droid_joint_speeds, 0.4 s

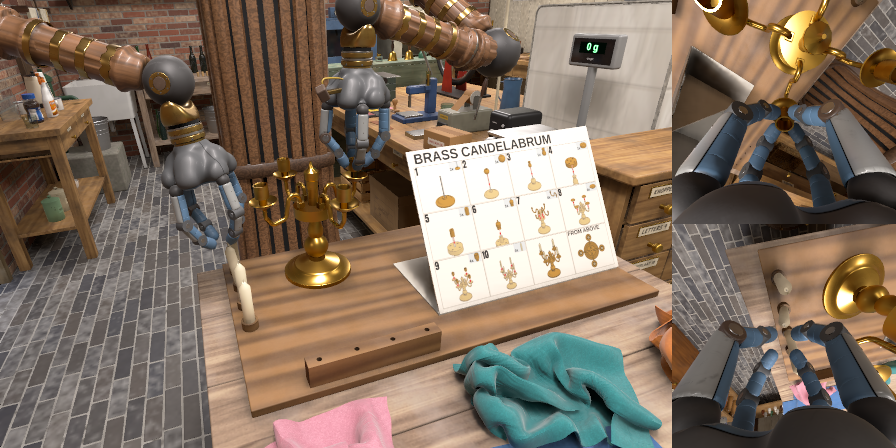R joints 65 78 -122 124 56 -62 34, 517 -237 147, 12 14 -98, 80 57 18, 33, tips 0 -27 179, 27 0 179, 0 26 179, -26 0 179. L joints 44 53 -95 128 56 -106 160, 474 55 242, 1 -4 -100, -17 -98 4, 22, tips 0 22 178, 21 1 179, 0 -19 178, -20 1 178. Torso joints 562. Base. Camera 1278 -249 515, -86 27 -44, 32 95 -4

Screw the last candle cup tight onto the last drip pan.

[0.00, 0.00, 0.00, 0.00, 0.01, 0.00, 0.00, 0.83, 0.000, 0.000, 0.000, 0.000, 0.000, 0.000, 0.000, 0.000, 0.000, 0.000, 0.000, 0.000, -0.03, 0.26, -0.12, -0.01, 0.16, 0.25, -1.06, 0.97, 0.000, 0.000, 0.000, 0.000, 0.000, 0.000, 0.000, 0.000, 0.000, 0.000, 0.000, 0.000, -0.003, 0.000, 0.000, 0.000]
